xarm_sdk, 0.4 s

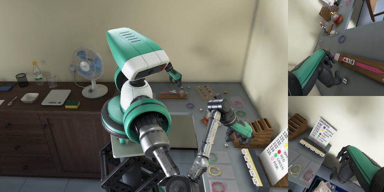R 389 -319 317, 1 1 -100, 97 -26 0, 17, tips 17 24 106, 17 69 108, 6 43 74, -10 40 66, -21 39 60. L 419 588 77, 14 13 -98, -60 80 2, 16, tips 17 -25 106, 17 -69 108, 7 -43 74, -10 -40 66, -22 -39 59. Base. Camera -112 -980 1022, 15 83 -53, 98 -19 -3
right.set_servo_cartesian([389.0, -319.5, 316.8, 179.7, -0.4, 74.8])
right.set_gripper_position(152)
right.move_thumb(17.5, 24.1, 106.5)
right.move_index(16.9, 69.1, 108.0)
right.move_middle(6.2, 43.3, 74.0)
right.move_ring(-9.5, 40.4, 65.7)
right.move_little(-21.0, 39.4, 59.6)
left.set_servo_cartesian([418.6, 588.3, 77.3, 178.9, 11.2, -143.6])
left.set_gripper_position(144)
left.move_thumb(16.7, -24.8, 106.4)
left.move_index(17.1, -68.8, 107.9)
left.move_middle(6.5, -43.3, 74.2)
left.move_ring(-9.5, -39.8, 65.9)
left.move_little(-21.6, -38.6, 59.5)
base.move(0.0, 0.0, 0.0)

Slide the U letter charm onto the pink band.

right.set_servo_cartesian([389.1, -319.7, 316.7, 179.7, -0.4, 74.8])
right.move_thumb(17.4, 24.2, 106.4)
right.move_index(16.7, 69.1, 108.0)
right.move_middle(6.2, 43.6, 73.6)
right.move_ring(-9.6, 40.4, 65.8)
right.move_little(-20.7, 39.1, 59.4)
left.set_servo_cartesian([432.2, 597.0, 76.9, 179.5, 7.8, -114.1])
left.set_gripper_position(149)
left.move_thumb(16.7, -24.7, 106.4)
left.move_index(17.0, -68.9, 107.9)
left.move_middle(6.6, -43.4, 73.7)
left.move_ring(-9.5, -39.8, 66.1)
left.move_little(-21.3, -38.8, 59.0)
base.move(0.0, 0.1, 0.0)
